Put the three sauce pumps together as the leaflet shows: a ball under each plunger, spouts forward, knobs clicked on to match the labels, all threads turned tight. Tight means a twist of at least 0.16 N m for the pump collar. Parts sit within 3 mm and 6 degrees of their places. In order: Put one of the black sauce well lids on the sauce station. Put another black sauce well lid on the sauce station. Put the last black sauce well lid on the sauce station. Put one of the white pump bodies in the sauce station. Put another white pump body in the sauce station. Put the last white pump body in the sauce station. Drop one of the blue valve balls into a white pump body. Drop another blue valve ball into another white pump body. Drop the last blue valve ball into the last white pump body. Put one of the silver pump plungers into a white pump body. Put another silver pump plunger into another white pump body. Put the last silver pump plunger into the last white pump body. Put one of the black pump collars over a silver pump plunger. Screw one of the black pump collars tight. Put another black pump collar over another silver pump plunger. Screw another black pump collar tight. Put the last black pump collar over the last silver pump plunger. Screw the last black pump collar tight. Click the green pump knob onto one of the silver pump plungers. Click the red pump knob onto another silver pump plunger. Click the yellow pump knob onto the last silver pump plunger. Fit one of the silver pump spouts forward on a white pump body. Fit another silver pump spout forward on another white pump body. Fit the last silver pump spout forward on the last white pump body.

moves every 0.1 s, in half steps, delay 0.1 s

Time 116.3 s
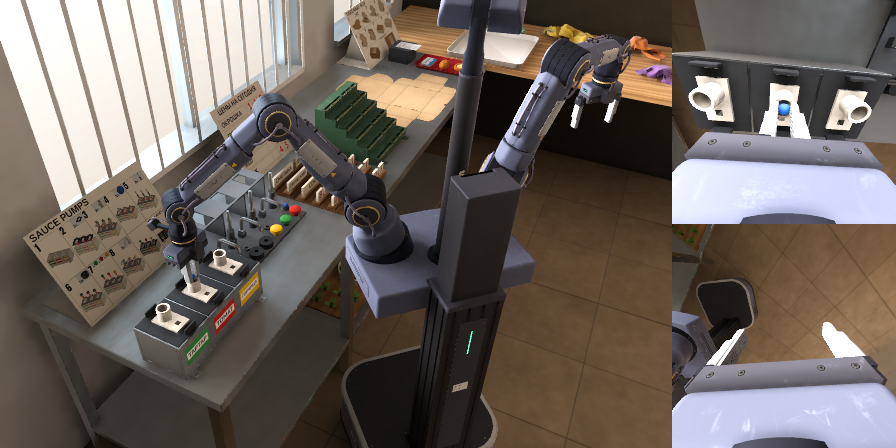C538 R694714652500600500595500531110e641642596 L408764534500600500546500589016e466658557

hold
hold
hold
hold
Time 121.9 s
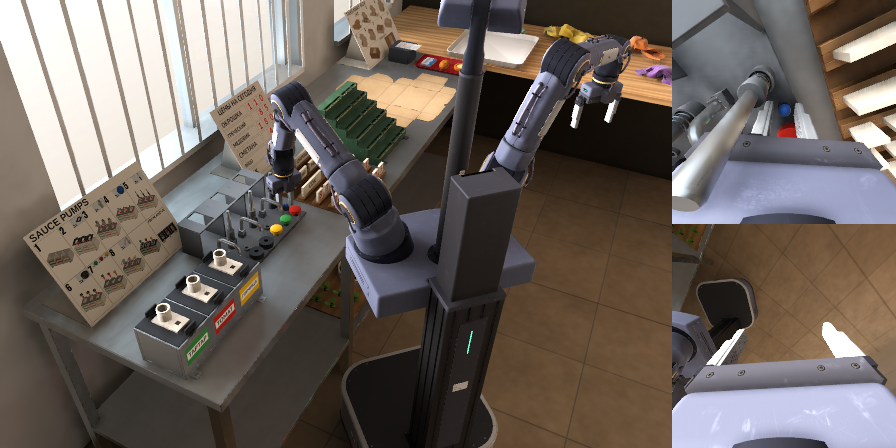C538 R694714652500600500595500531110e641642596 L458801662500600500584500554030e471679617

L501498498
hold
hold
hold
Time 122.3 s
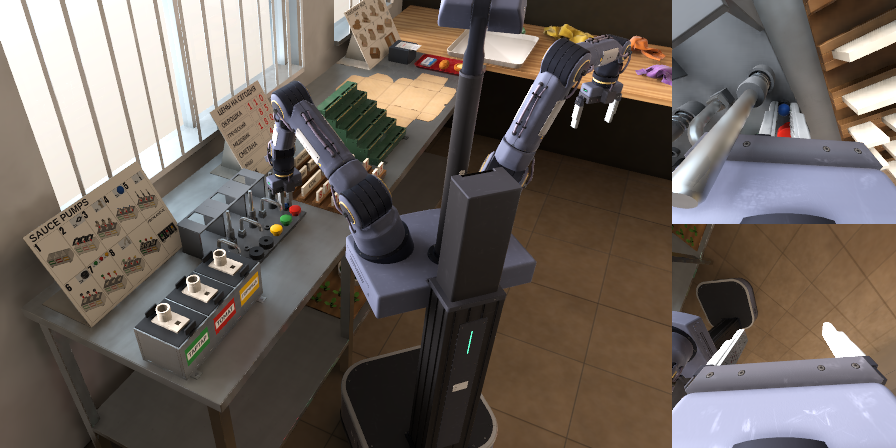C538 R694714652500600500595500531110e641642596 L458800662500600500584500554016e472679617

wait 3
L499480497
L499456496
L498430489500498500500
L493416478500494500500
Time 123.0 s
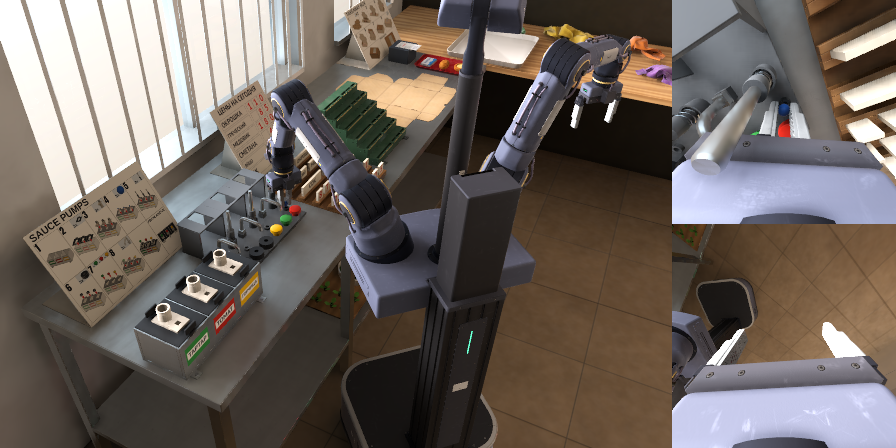C538 R694714652500600500595500531110e641642596 L458796662500600500584500554016e472676615

L484414454500490500500
L475424430500488500500
L468440409501484498500
L467456400501484498500
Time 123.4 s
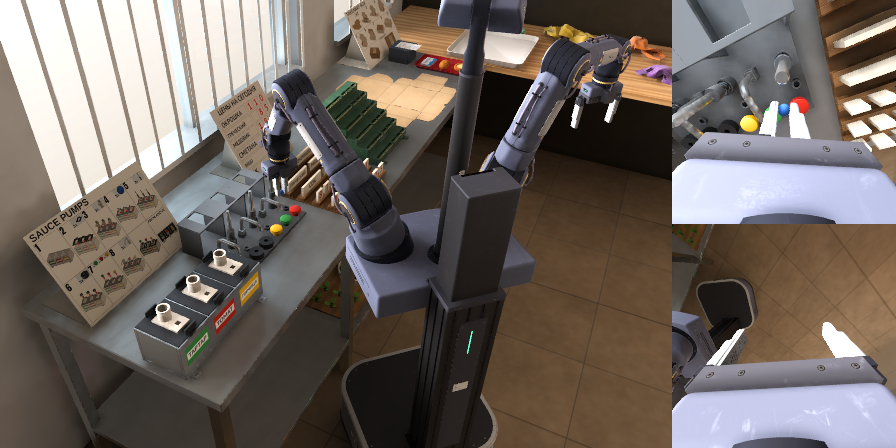C538 R694714652500600500595500531110e641642596 L455780654499600500581500559016e474664603

L464468395498484499500
L463474394498486499500
L462478390498486499500
L463478388500484500500
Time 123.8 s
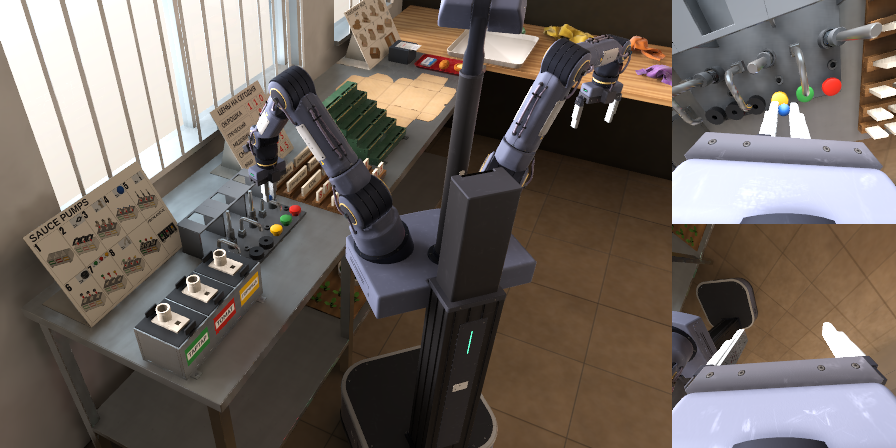C538 R694714652500600500595500531110e641642596 L448772633500600500574500568016e474656588

L463478392500484500500
L463478392500486500500
L463478392500486500500
L463478392498486499500
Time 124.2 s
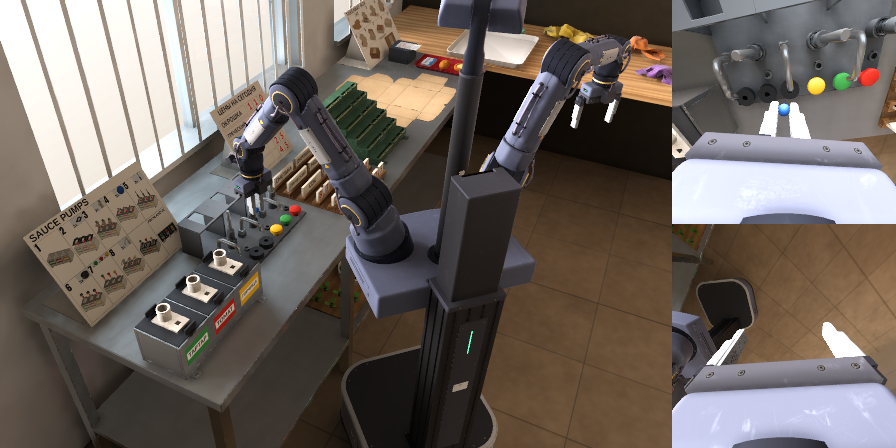C538 R694714652500600500595500531110e641642596 L440768611500600500566499575016e477651574

L463478392498486499500
L462478390499486502500
L463478392499486502500
L463478392500484500500
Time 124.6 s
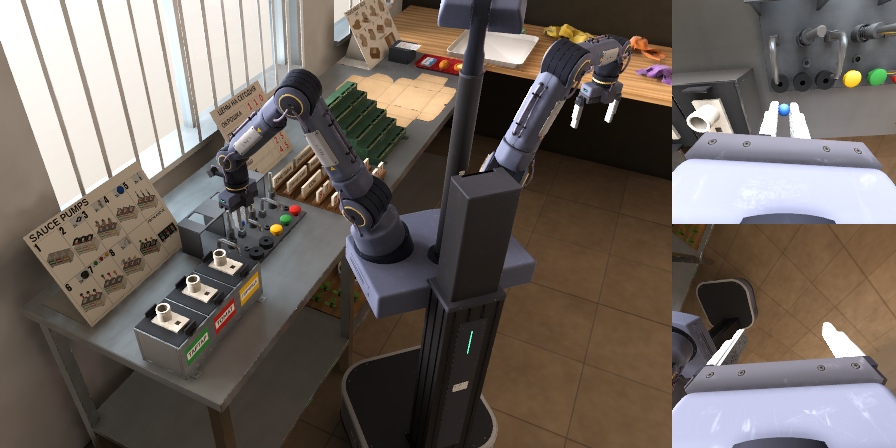C538 R694714652500600500595500531110e641642596 L432764589500600500558500581016e480648565

L461480391500484500500
L464484397498486499500
L471494418498488499500
L480504440500490500500
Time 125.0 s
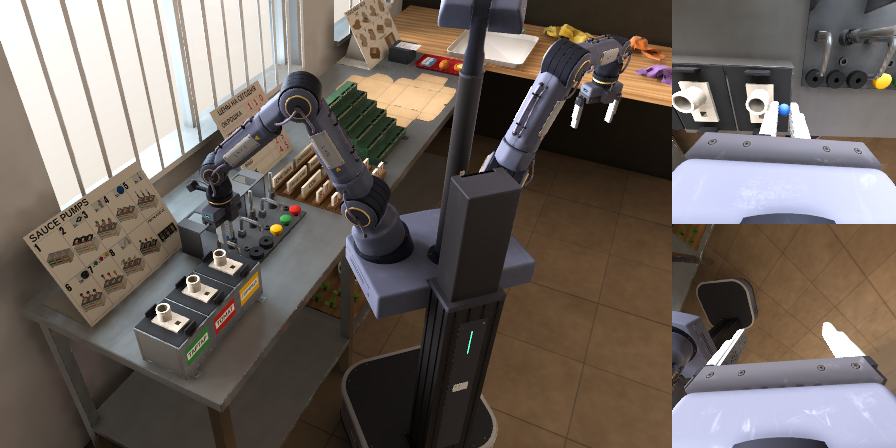C538 R694714652500600500595500531110e641642596 L424760567500600500549500587016e481648561

L490506467
hold
hold
hold
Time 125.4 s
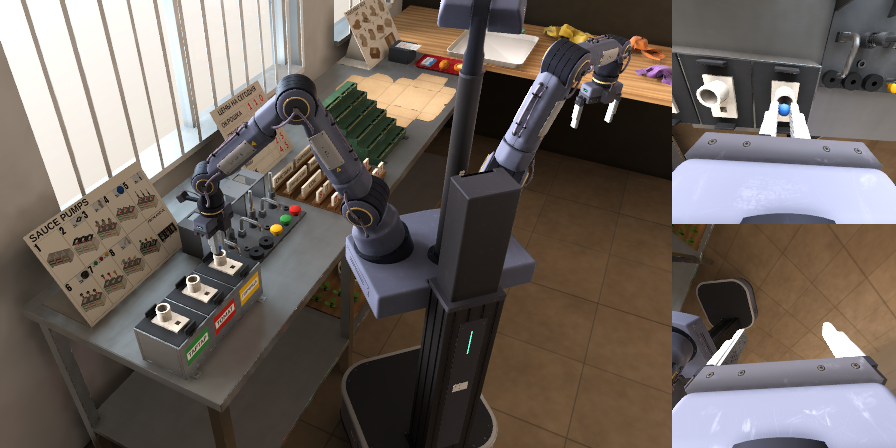C538 R694714652500600500595500531110e641642596 L422760559500600500545500589016e479649561

hold
hold
L501500503
hold
hold
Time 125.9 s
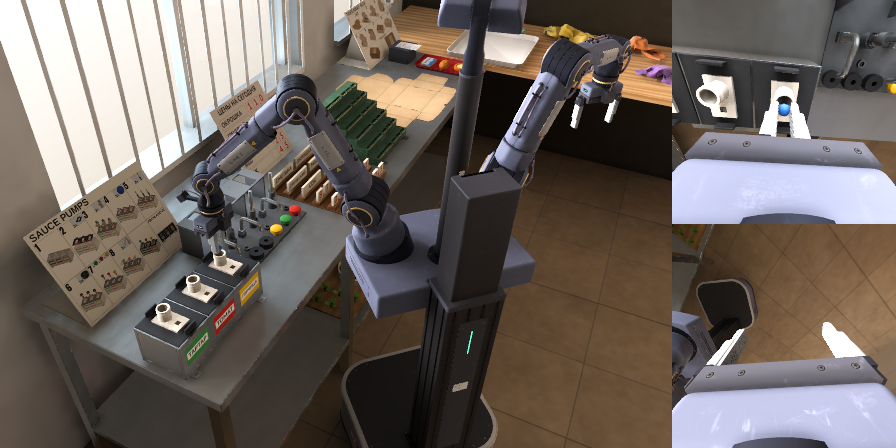C538 R694714652500600500595500531110e641642596 L422760560500600500545500589016e479649561

hold
L502512501
L502524501500500500514
L500520500
hold
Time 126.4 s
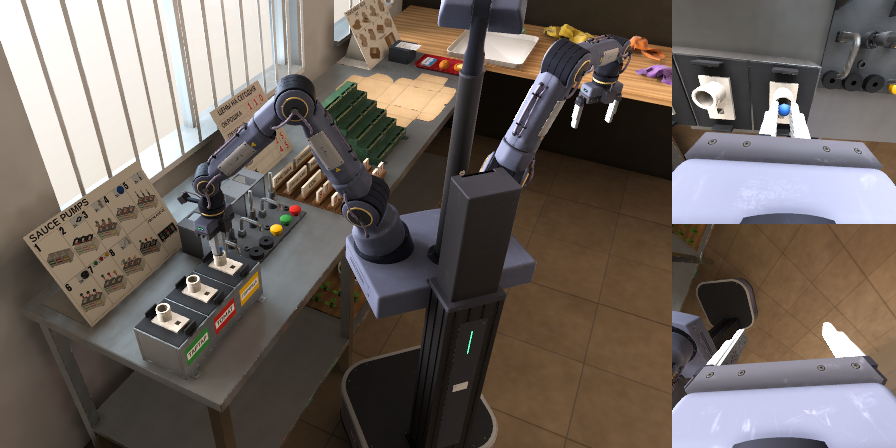C538 R694714652500600500595500531110e641642596 L422763560500600500545500589016e478650561

hold
hold
hold
hold
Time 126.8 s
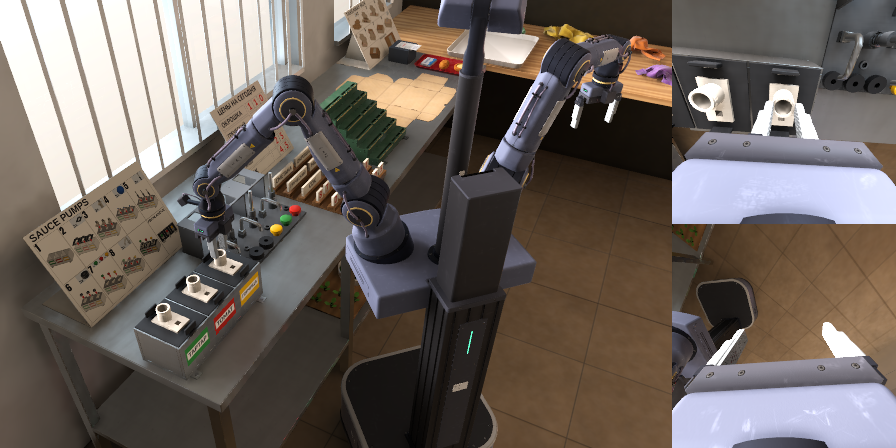C538 R694714652500600500595500531110e641642596 L422764560500600500545500589030e477650562

hold
hold
hold
L500488517
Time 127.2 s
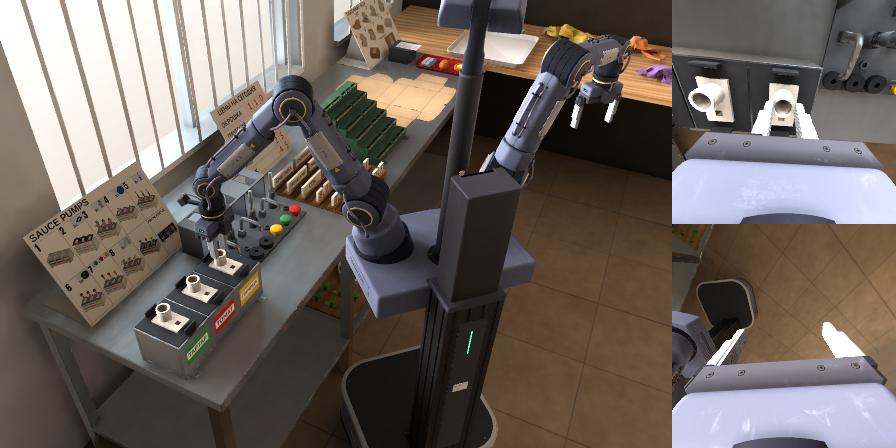C538 R694714652500600500595500531110e641642596 L422764560500600500545500589030e477650562

L500480538
L495480568
L495488594500500500503
L494492610
